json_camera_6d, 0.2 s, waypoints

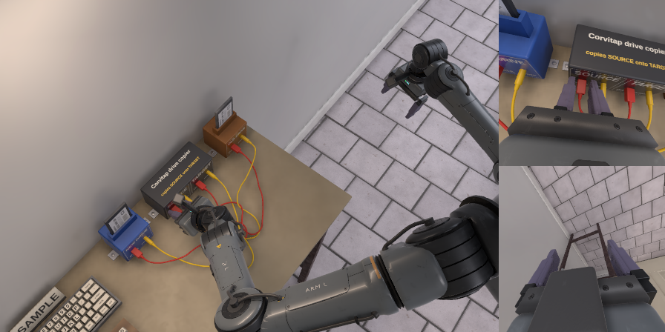R 439 -191 1457, -12 46 88, 59 74 -31, 94. L -193 119 1343, -59 -9 80, 62 -69 38, 27. Base. Camera 2144, 2 -48 -88
{"right": {"position": [0.439, -0.191, 1.457], "rotation": [0.796, -0.484, 0.365, 0.594, 0.743, -0.309], "gripper": 0.094}, "left": {"position": [-0.193, 0.119, 1.343], "rotation": [-0.518, -0.721, -0.460, 0.619, -0.687, 0.380], "gripper": 0.027}, "base": [0.000, 0.000, 0.000]}

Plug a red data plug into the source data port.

{"right": {"position": [0.439, -0.191, 1.457], "rotation": [0.795, -0.484, 0.365, 0.594, 0.743, -0.309], "gripper": 0.094}, "left": {"position": [-0.193, 0.120, 1.343], "rotation": [-0.517, -0.722, -0.460, 0.619, -0.687, 0.381], "gripper": 0.035}, "base": [0.000, 0.000, 0.000]}
